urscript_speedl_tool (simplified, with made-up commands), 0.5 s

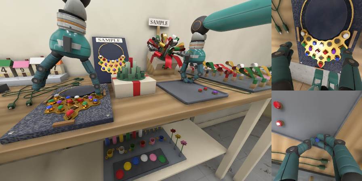R 274 140 479, 0 100 0, -68 0 73, 4, tips 0 -12 145, 12 8 147, -12 9 147. L -192 100 268, -23 97 -6, 93 24 29, 126, tips 0 76 145, 12 -74 147, -12 -74 147. Base. Head -16 23. Camera 1011, 0 38 92, 100 0 0

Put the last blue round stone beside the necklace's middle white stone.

right: speedl(in_tool([0.005, 0.001, -0.027, 0.00, 0.00, -0.01]), a=5)
right: rq_move(255)
right: set_thumb([0.000, 0.000, 0.000])
right: set_index([0.000, 0.000, 0.000])
right: set_middle([0.000, 0.000, 0.000])
left: speedl(in_tool([0.000, 0.003, 0.032, 0.00, 0.00, 0.00]), a=5)
left: rq_move(0)
left: set_thumb([0.000, -0.003, 0.001])
left: set_index([0.000, 0.000, 0.000])
left: set_middle([0.000, 0.000, 0.000])
set_base([0.000, 0.000, 0.000])
set_head([0.00, 0.00])
